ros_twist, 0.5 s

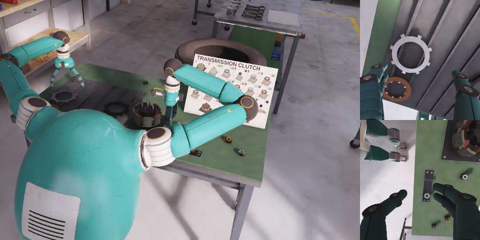R 350 -182 169, 1 0 -100, 99 13 1, 52, tips 0 -35 145, 12 34 146, -12 35 147. L 554 428 95, 0 -1 -100, 39 -92 1, 126, tips 0 75 146, 12 -74 147, -12 -74 147. Base. Camera -718 -490 945, 80 20 -57, 29 -95 8

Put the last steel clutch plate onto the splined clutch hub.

right_twist: {linear: {x: 0.000, y: 0.000, z: 0.000}, angular: {x: 0.00, y: 0.00, z: 0.00}}
right_gripper: {position: 0.052}
right_thumb: {thumb_x: 0.000, thumb_y: 0.000, thumb_z: 0.000}
right_index: {index_x: 0.000, index_y: 0.000, index_z: 0.000}
right_middle: {middle_x: 0.000, middle_y: 0.000, middle_z: 0.000}
left_twist: {linear: {x: 0.003, y: 0.068, z: -0.048}, angular: {x: 0.00, y: 0.00, z: 0.00}}
left_gripper: {position: 0.126}
left_thumb: {thumb_x: 0.000, thumb_y: 0.000, thumb_z: 0.000}
left_index: {index_x: 0.000, index_y: 0.000, index_z: 0.000}
left_middle: {middle_x: 0.000, middle_y: 0.000, middle_z: 0.000}
cmd_vel: {linear: {x: 0.000, y: 0.000}, angular: {z: 0.000}}
